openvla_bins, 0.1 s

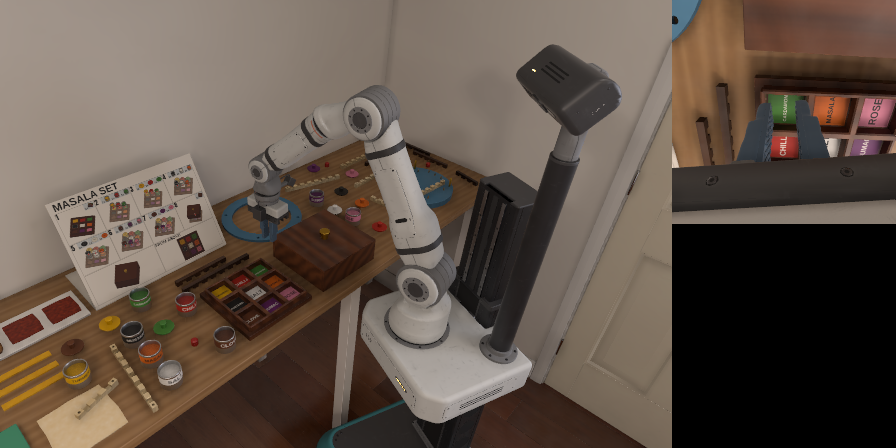R -191 32 1444, -4 81 59, 81 37 -46, 19. Base. Camera 1859, 5 -81 -58

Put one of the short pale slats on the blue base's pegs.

115 138 114 128 125 127 45 128 128 128
